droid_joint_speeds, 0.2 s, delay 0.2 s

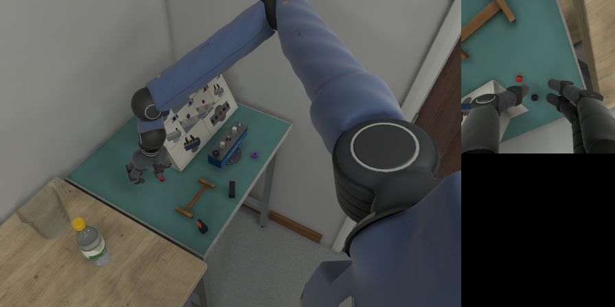R joints 73 87 -100 113 -58 -28 89, 552 -683 104, 22 -22 -95, 91 38 12, 33, tips 0 -28 177, 15 27 178, -15 27 178. Torso joints 915. Base. Camera 314 60 1071, -4 -65 -76, -100 5 0

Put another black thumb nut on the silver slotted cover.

[0.02, -0.32, 0.14, -1.02, -0.48, 1.06, 0.26, 0.79, 0.000, 0.000, 0.000, 0.000, 0.000, 0.000, 0.000, 0.000, 0.000, 0.000, 0.000, 0.000, 0.00]
